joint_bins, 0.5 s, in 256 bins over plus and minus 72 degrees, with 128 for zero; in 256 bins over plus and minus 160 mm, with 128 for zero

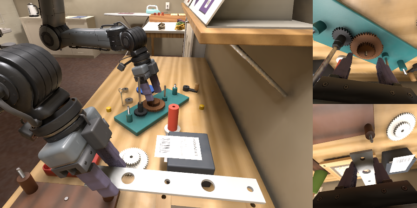R joints -34 3 -2 134 -1 -76 5, 326 -240 134, 42 0 -91, 0 100 0, 42. L joints -21 6 -10 120 -23 -77 16, 357 155 84, 33 -11 -94, 33 94 0, 61. Torso joints 786. Base. Camera 422 -420 409, -8 84 -54, 100 9 0

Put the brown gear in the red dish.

128 128 128 128 128 128 128 86 129 135 122 120 134 136 130 56 128 128 128 128
